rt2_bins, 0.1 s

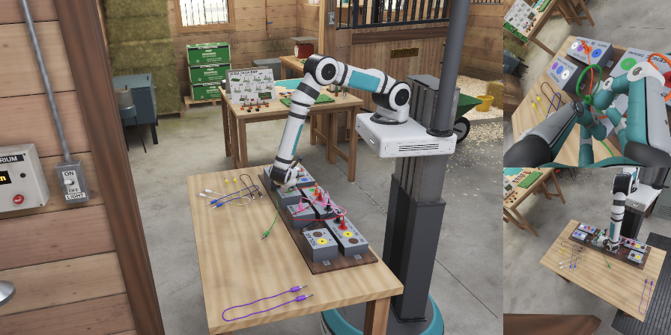R 471 -27 130, -23 -82 -52, 14 50 -85, 26, tips 0 28 100, 26 -8 108, 12 12 147, -12 12 147, -26 -8 108. Base. Camera 642 1468 891, -1 -91 -42, -100 3 -5

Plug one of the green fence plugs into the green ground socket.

0 128 128 127 128 128 128 238 128 128 128 128 128 128 128 128 128 128 128 128 128 128 128 128 128 128
